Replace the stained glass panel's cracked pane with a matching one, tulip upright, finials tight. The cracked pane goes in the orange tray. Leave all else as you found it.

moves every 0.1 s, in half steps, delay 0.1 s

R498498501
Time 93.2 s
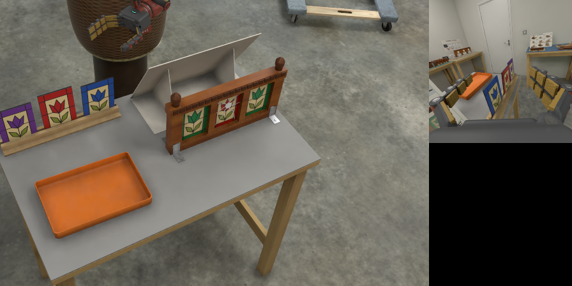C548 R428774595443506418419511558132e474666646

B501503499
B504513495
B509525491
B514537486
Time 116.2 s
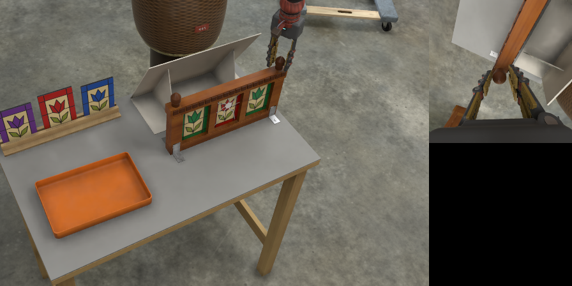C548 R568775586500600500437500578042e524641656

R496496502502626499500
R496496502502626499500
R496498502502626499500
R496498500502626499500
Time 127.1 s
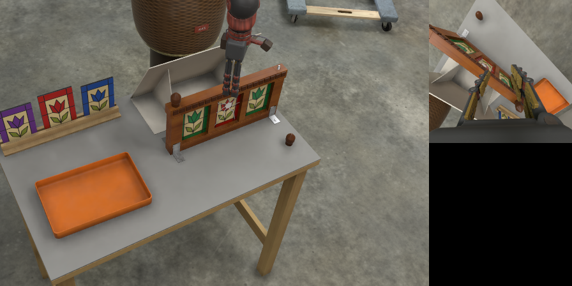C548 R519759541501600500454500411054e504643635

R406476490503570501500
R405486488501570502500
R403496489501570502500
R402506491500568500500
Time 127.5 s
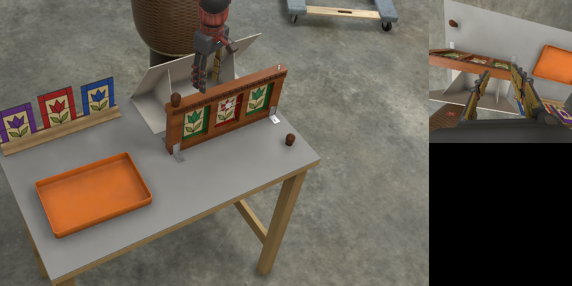C548 R502757539501600500421501439054e495642634

R404514491500566500500
R420518492500556500500
R441518496501542502500
R470510500499522503500
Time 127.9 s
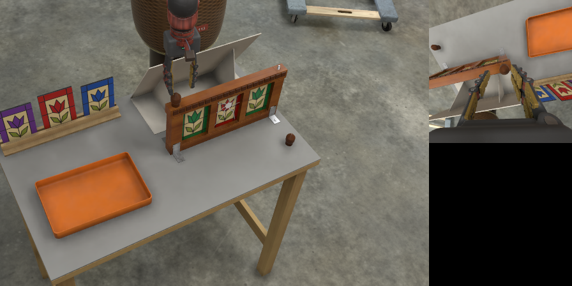C548 R485761537501600501403501475054e488644631

Re500534500
Re501532502
hold
R500502504
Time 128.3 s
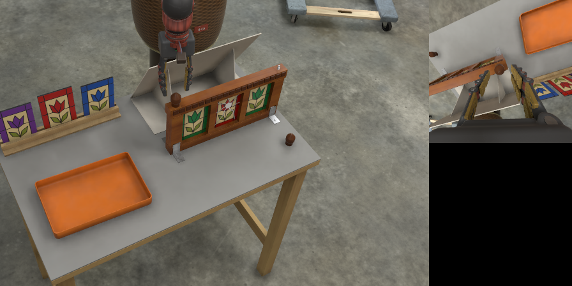C548 R484761537500600500402500478054e487645632

R500526504
R501554508500500500460
R504568509500498500460
R506560508500498500460
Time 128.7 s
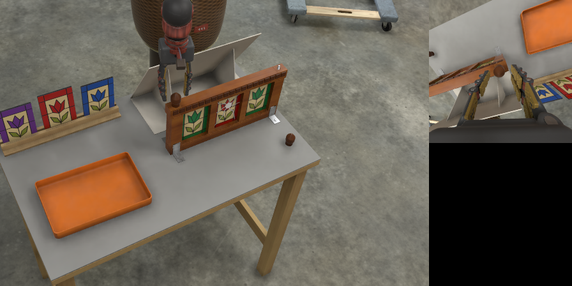C548 R484773538500600500403500477054e488649629

R503536507
hold
R500494504498500501460
R500494504500500500460
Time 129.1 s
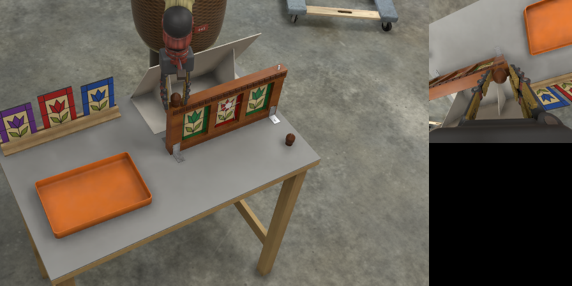C548 R484776538500600500403500477037e488651628

R502496504500500500463
hold
Re501526506
hold
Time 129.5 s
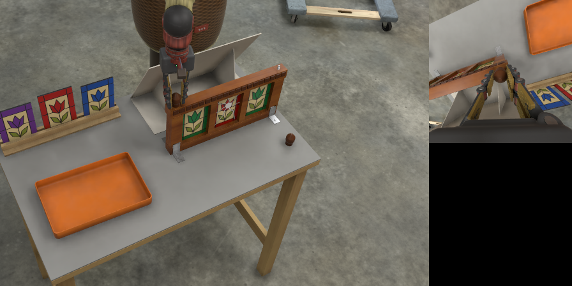C548 R485776538500600500403500477029e488651628

hold
hold
R498496501498450501500
R498496501498400501500
